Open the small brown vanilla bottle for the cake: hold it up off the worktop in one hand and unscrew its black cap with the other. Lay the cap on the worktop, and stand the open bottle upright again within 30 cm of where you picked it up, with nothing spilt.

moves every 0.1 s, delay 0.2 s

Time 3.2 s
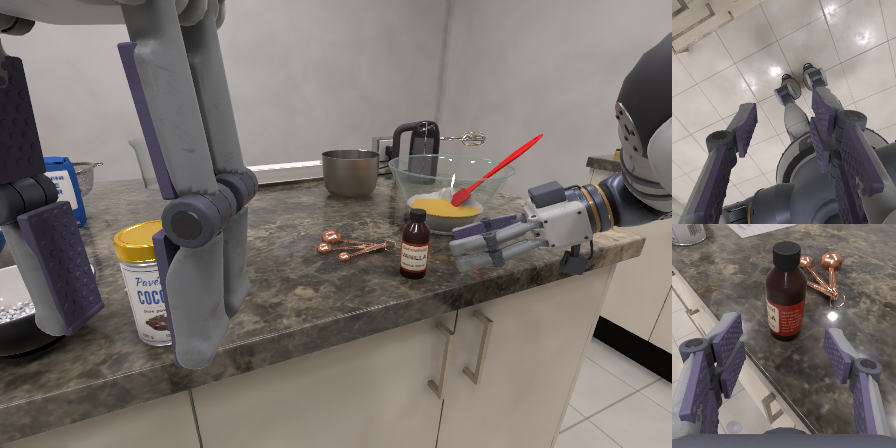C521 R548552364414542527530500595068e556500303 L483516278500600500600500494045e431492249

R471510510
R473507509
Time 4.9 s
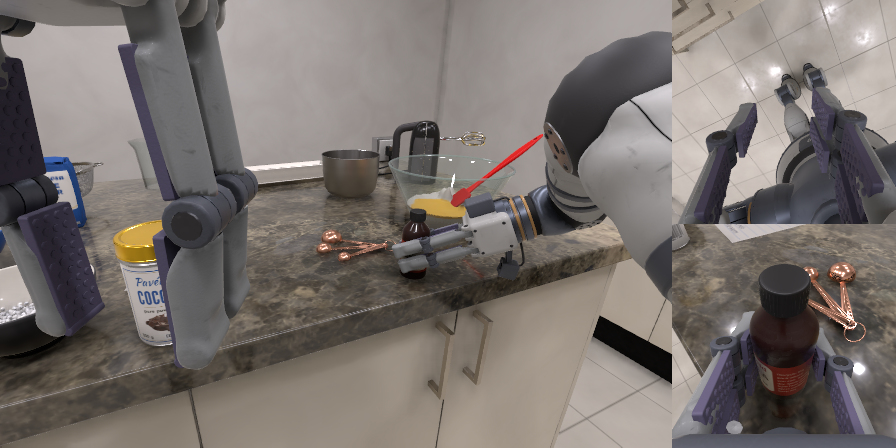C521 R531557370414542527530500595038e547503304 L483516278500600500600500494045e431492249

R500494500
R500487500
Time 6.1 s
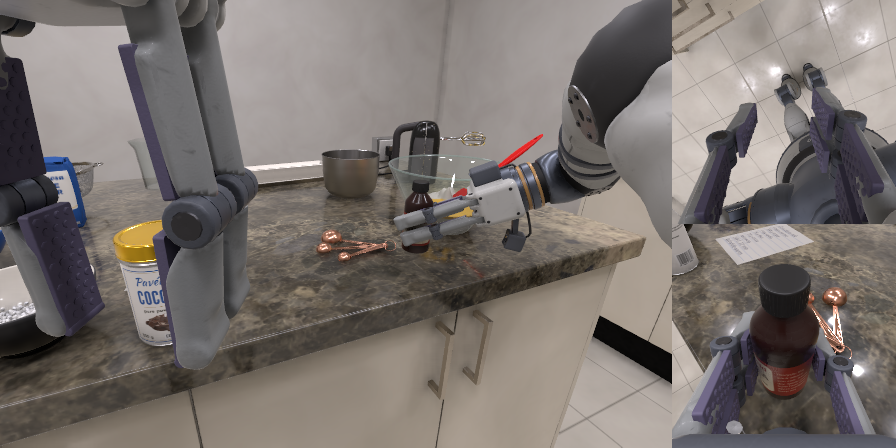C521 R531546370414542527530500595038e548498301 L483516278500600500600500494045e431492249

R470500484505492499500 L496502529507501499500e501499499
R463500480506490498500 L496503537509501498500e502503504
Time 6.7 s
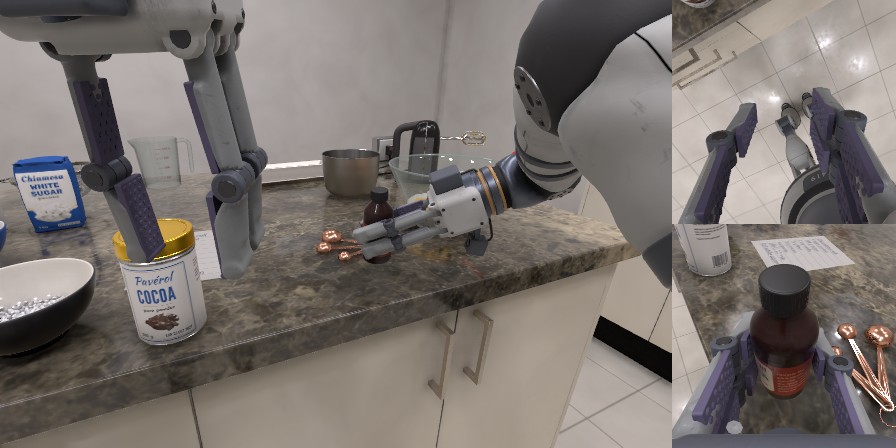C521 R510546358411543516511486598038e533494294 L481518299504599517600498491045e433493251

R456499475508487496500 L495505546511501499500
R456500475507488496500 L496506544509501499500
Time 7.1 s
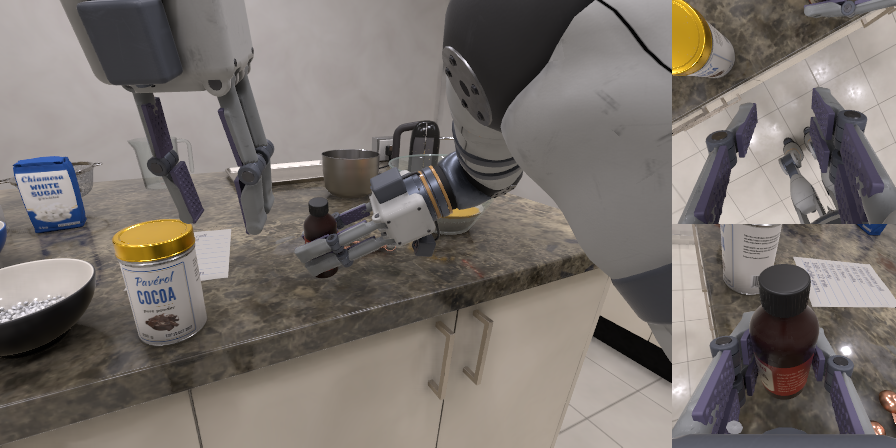C521 R491546348412547505492475597038e522493286 L479520318506595530599497489045e437496255

R471500484505491496500e501490488 L497506529
R481499489504494498500e504491492 L499504520
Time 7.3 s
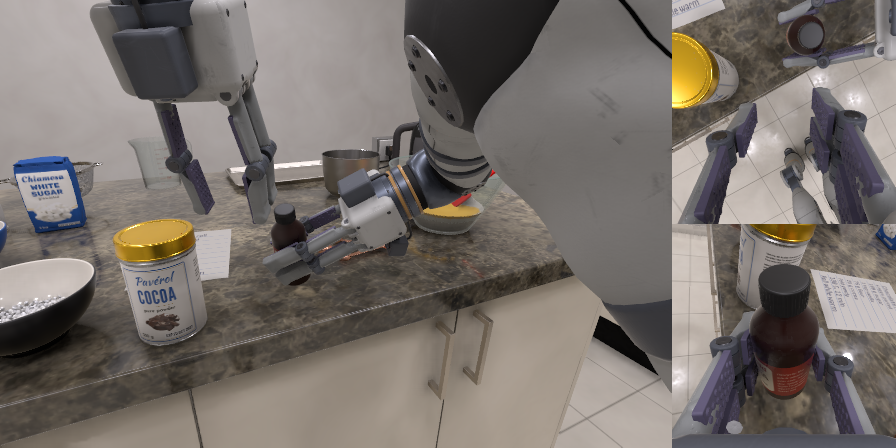C521 R482547343413550500483471594038e519492282 L478521326507595532599497489046e441498258

R491499494e503495496 L500502510
R497499498
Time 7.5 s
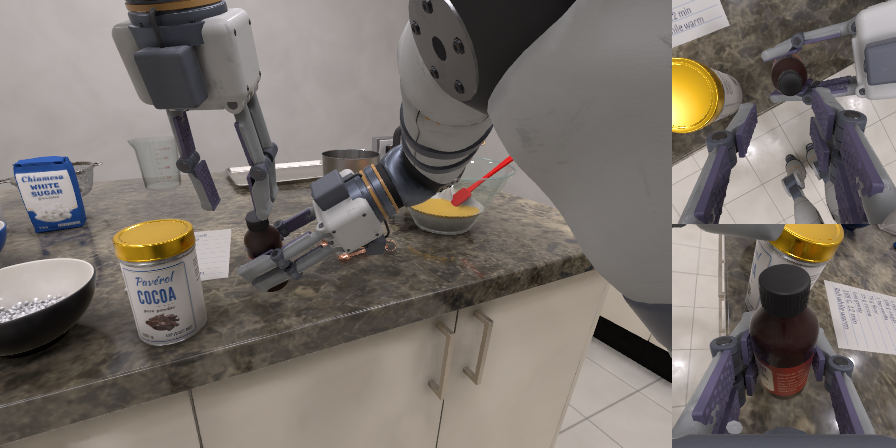C521 R477547340414552497478468592038e519490280 L477522331506594533599497489045e445500260

R500499500 L500500501
hold
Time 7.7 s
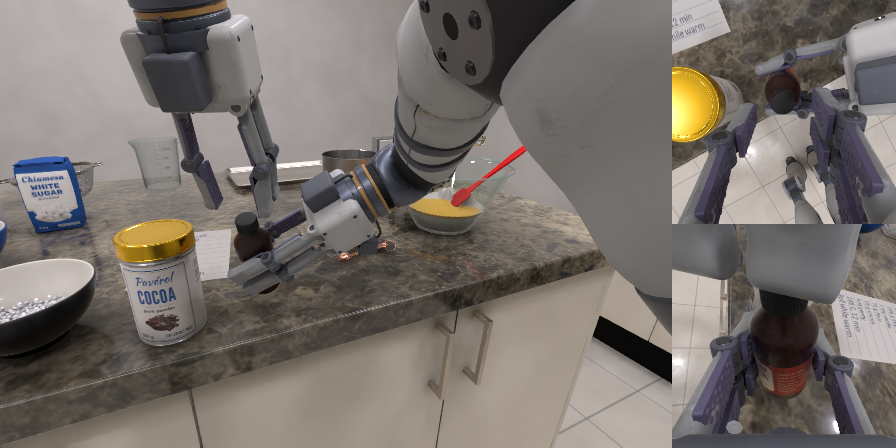C521 R477547340414552497478468592038e519490280 L477523332506594533599497489045e445500260

hold
R500500500500500499500 L500507503
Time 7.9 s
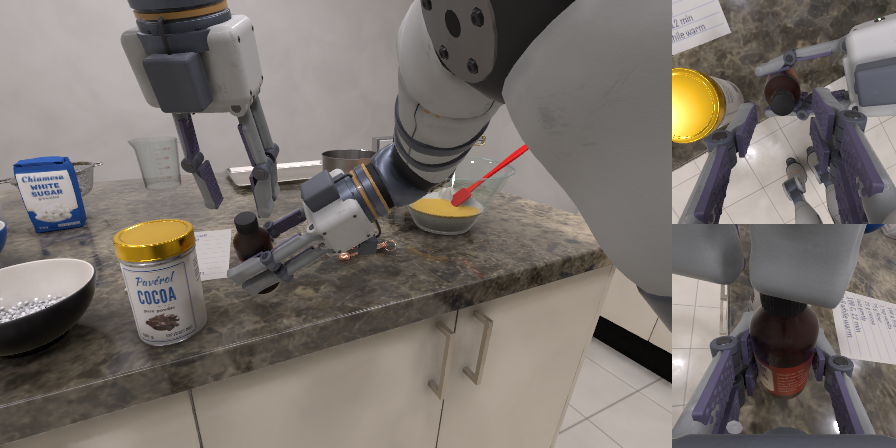C521 R477546340414551497478468592038e519490280 L477522332506594534599497489045e445500260

L500514505
L500516505
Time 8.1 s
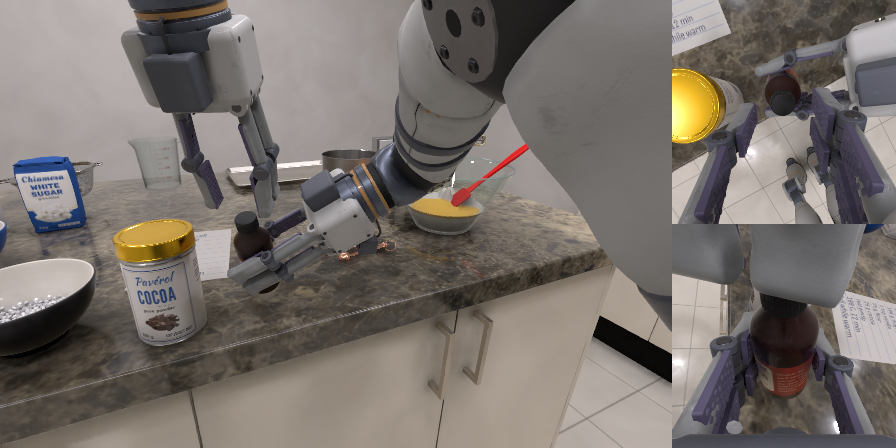C521 R477546340415552497477468592038e519490280 L477523332506594534599498489045e445500260

L501512504
L501507502
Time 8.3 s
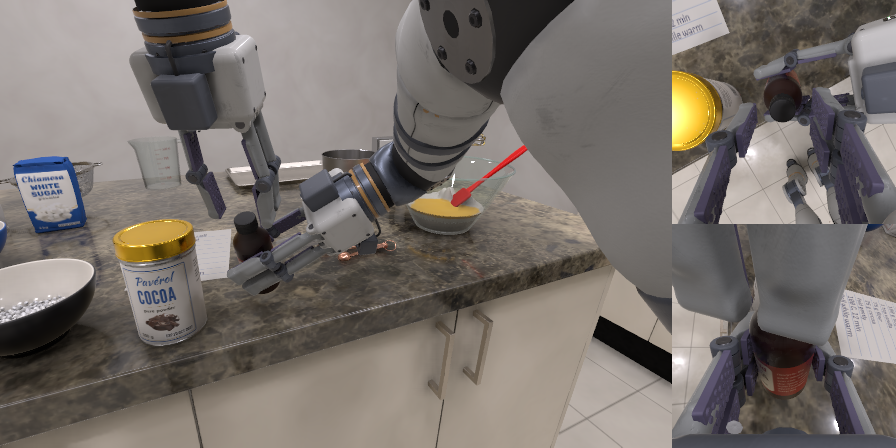C521 R477546340415552497477468592038e519490280 L477528334506594534599498489046e443502261

L500503501
hold
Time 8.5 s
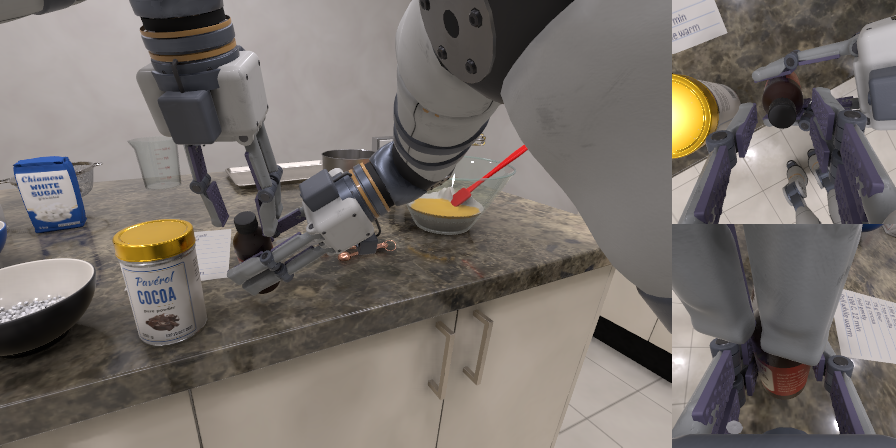C521 R477546340415552497477468592038e519490280 L478529334506594534599498489046e443502261

L500500500500500500460
L500500500500500500460
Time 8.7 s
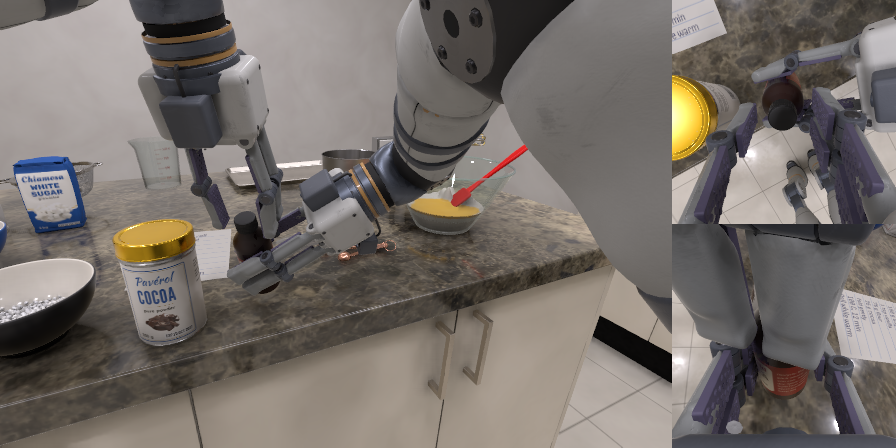C521 R477546340415552497477468592038e519490280 L478529334506594534599498489046e443502261

L500500500500500500460
L500500500500500500460
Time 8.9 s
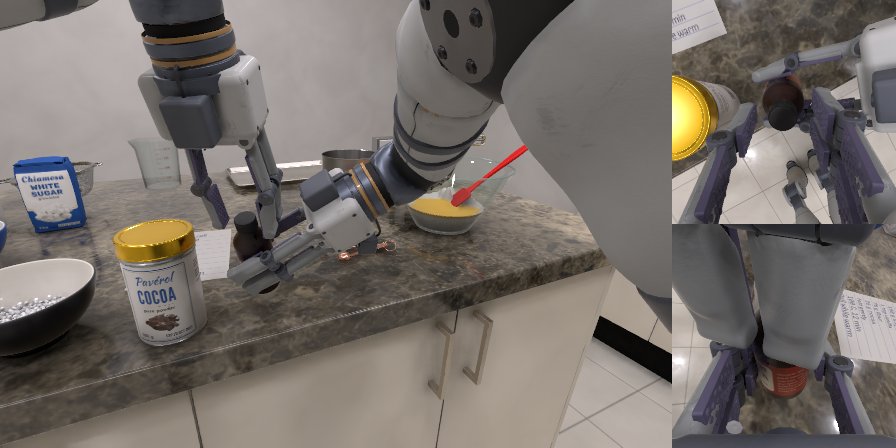C521 R477546340415552497477468592038e519490280 L478529334506594534599498489043e443502261

L500500500500500500474
hold
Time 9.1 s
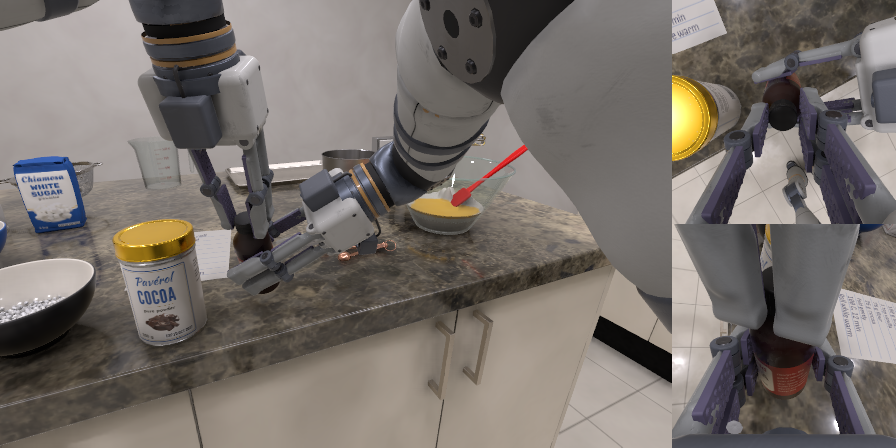C521 R477546340415552497477468592038e519490280 L477529334506594534599498489022e443502261

hold
hold
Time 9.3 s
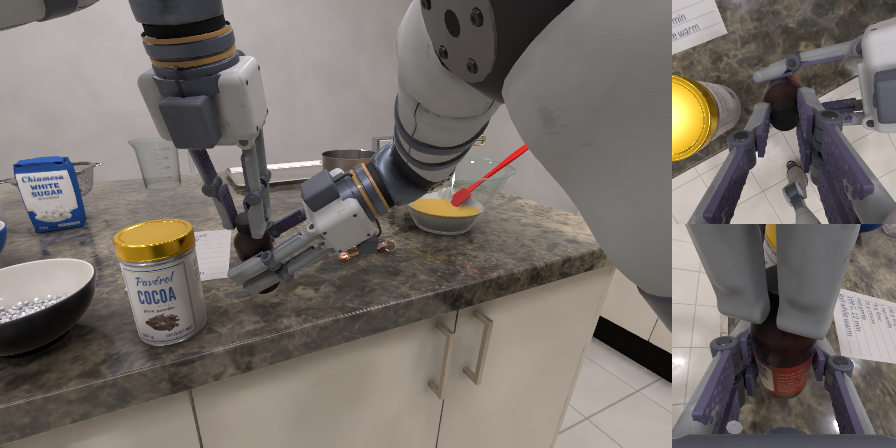C521 R477546340415552497477468592038e519490280 L477529334506594534599498489022e443502261

L501500500499489496500
L501500500499476491500e499502501
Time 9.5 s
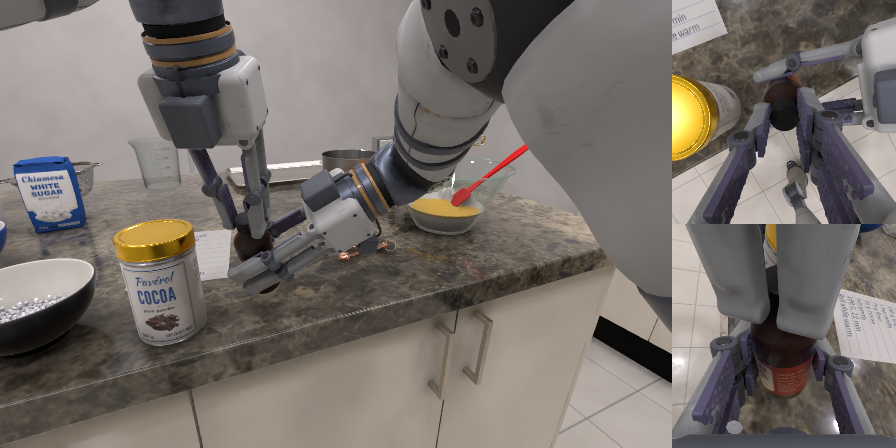C521 R477546340415552497477468592038e519490280 L477529334506594534599498489022e443502261

L501500500498464487500
L500500500497454483500
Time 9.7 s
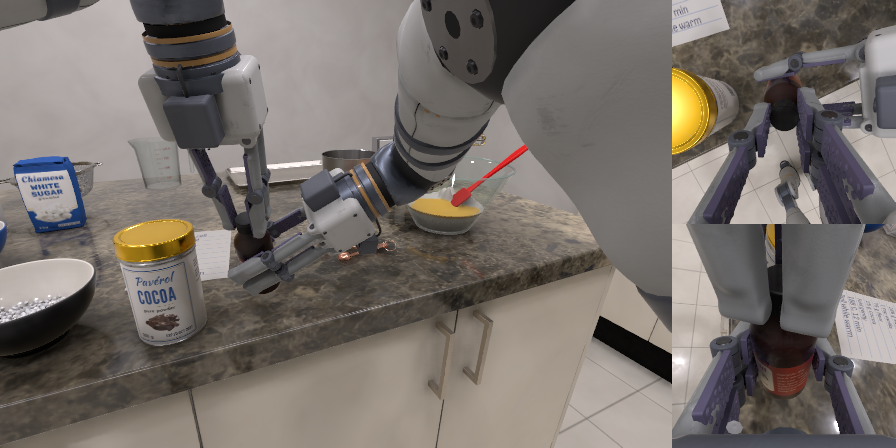C521 R477546340415552496476468592038e519490280 L478529334506594534600492506021e443502261

L501499500497451482500
L501500500497450482500
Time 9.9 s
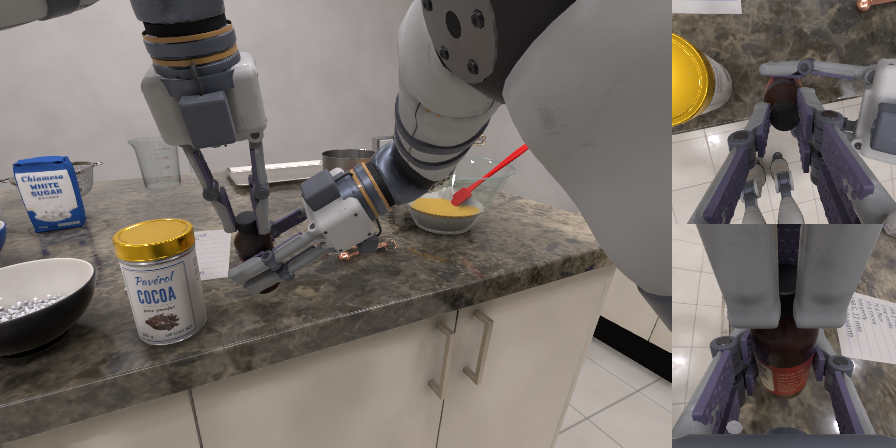C521 R477546340415552496477468592038e520490280 L477529334506594534591481538022e443502261

R500500500500500500500 L501500500497451482500e499499499
L501500500498451482500
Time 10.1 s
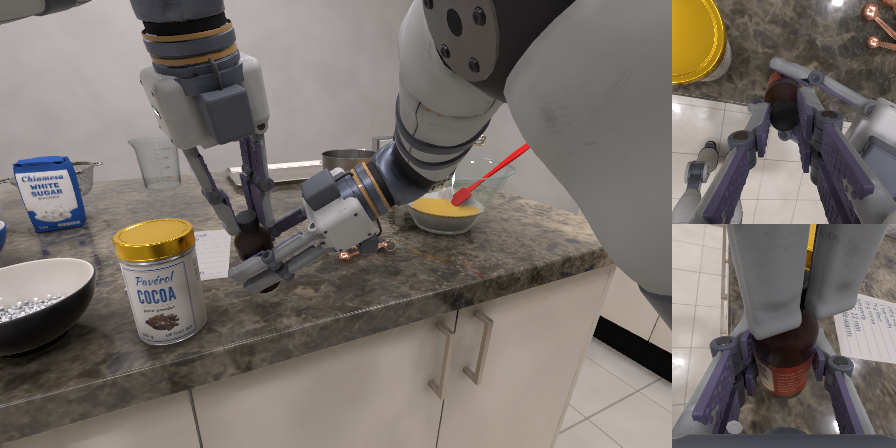C521 R477546340414552497477468592038e520490280 L477529334505594534567472569022e444501261

L500500500497451482500
R499500499 L500500500497451482500e501500499
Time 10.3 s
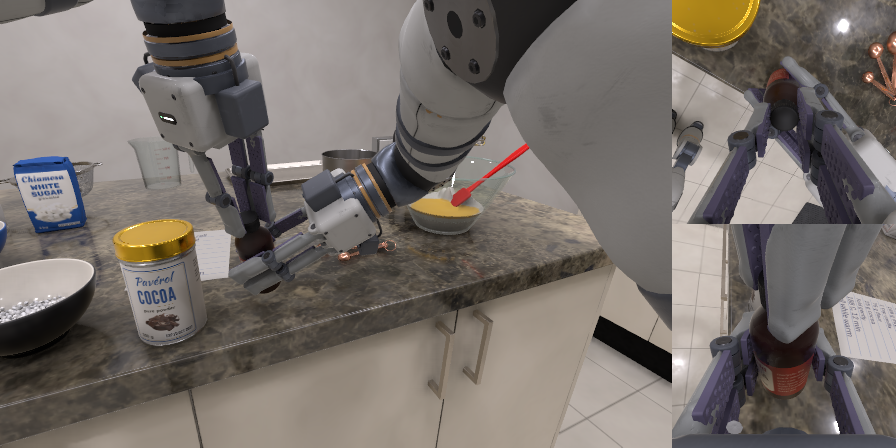C521 R477547340414552497477468592038e520490280 L478529334505594534534466588022e443501261

L500500500497450482500
L500500500497451482500
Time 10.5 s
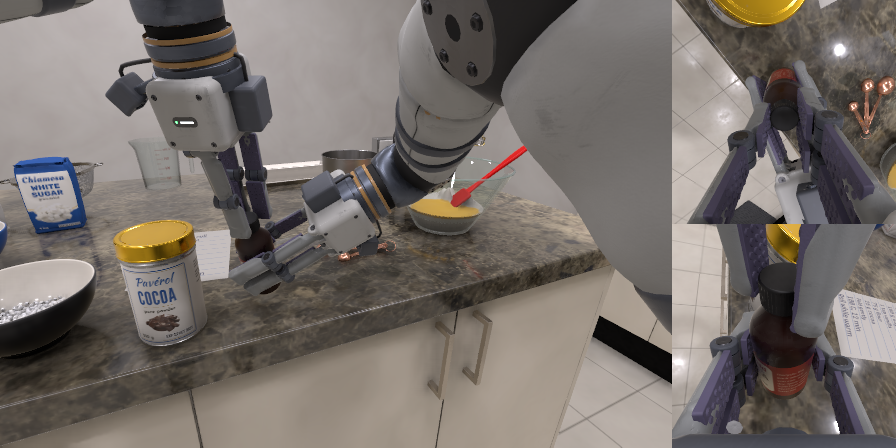C521 R477547340414552497477469592038e520490280 L477529334506594534495467594022e443501260

L500499500498451482500
L501500500498451482500e500497500
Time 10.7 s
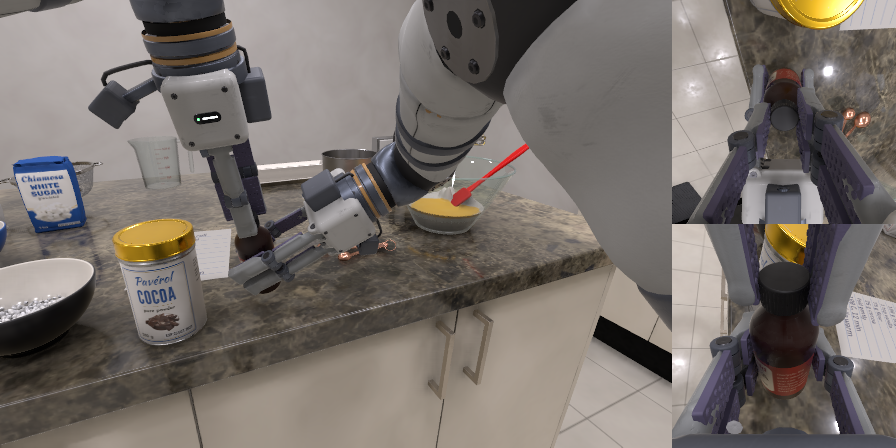C521 R477546340414552497477469592038e520490280 L477529334506594533457472586022e444500260

L500500500497451482500
L500500501497451482500
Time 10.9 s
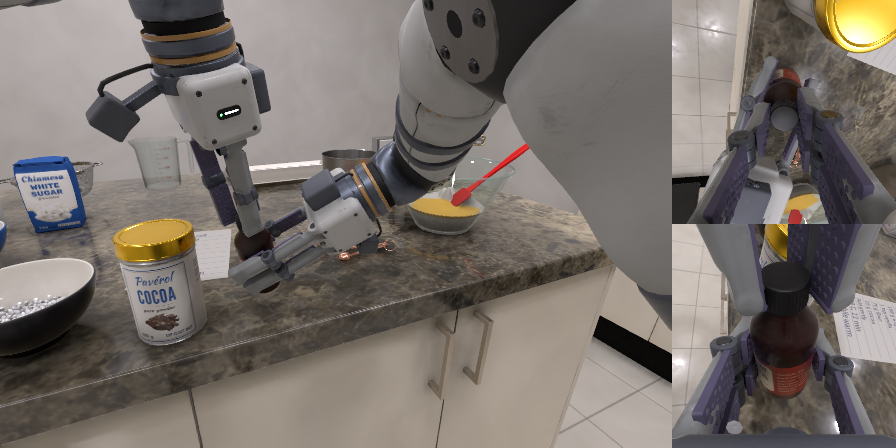C521 R477546340414552497477469592038e520490280 L478529334506594534426481564022e443499259

L500500501497450482500
L500500500497450482500e501499499
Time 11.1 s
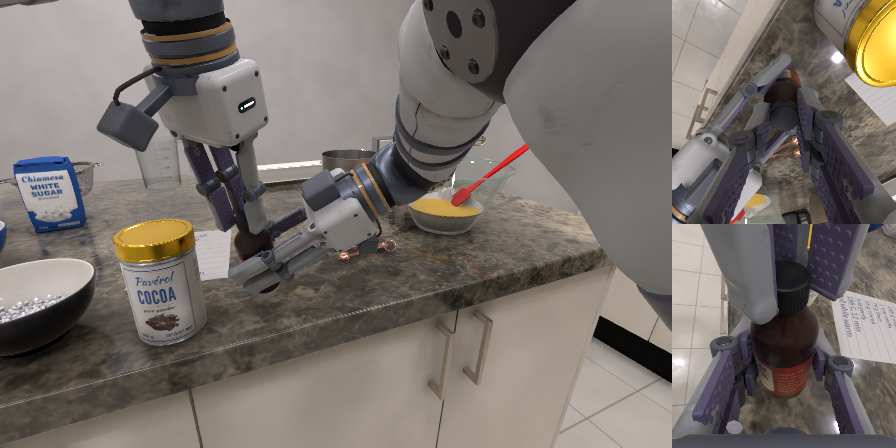C521 R477546340415552497477469592038e519490280 L478529334506594534406494533022e444499259

L500500500497451482500
L500500501497451482500
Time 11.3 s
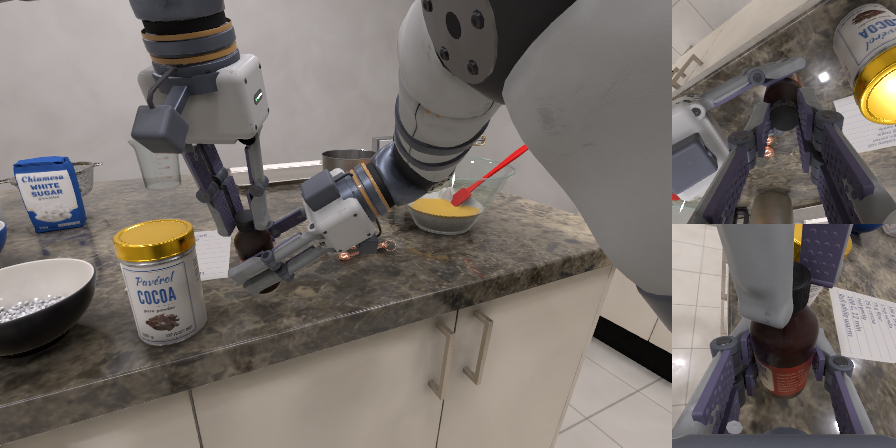C521 R477546340414552496477469592038e519490280 L478529334506594534400507497022e444498258

R500499500 L500499501497451482500
L500500500498451483500e500497498
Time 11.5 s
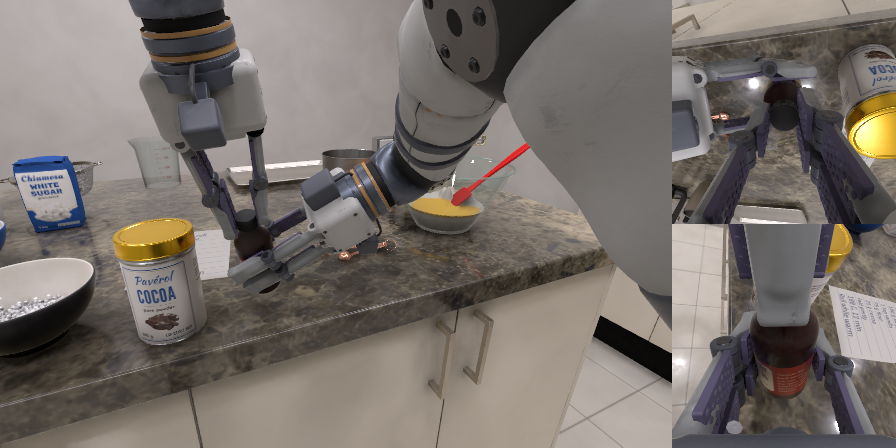C521 R477546340415552497477469592038e519490280 L478528334506594533410520461022e445497258

L500499500497450482500
L499499500497451482500
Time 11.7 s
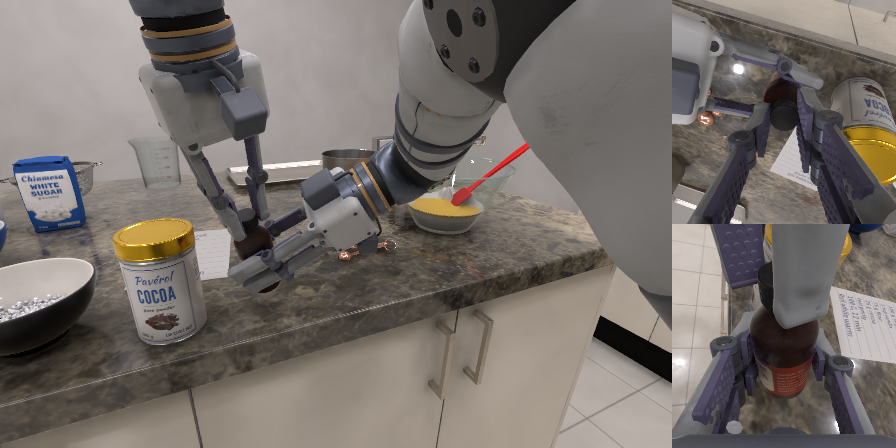C521 R477546340415552497477469592038e519490280 L478528334506594534434529431022e445496257

L500498500497451482500
L500498499497452483500e501497498
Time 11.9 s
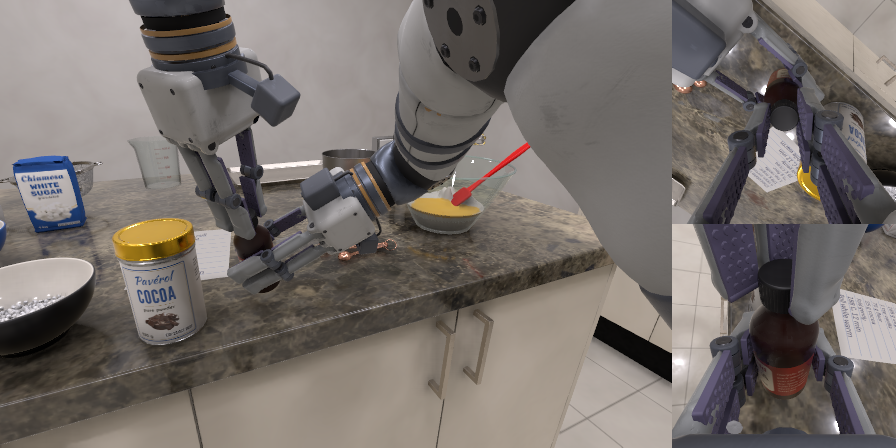C521 R477546340415552497477469592038e519489280 L478528334506594534467534412022e446496257

L500498499498458485500
L499498499498467488500
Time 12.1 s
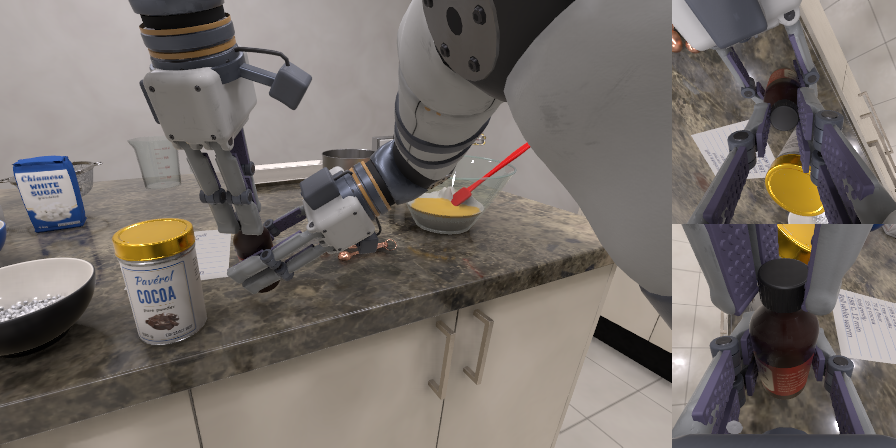C521 R477546340415552497477468592038e519490280 L478528334506594534505533406022e446495257

L500499499499481493500
hold
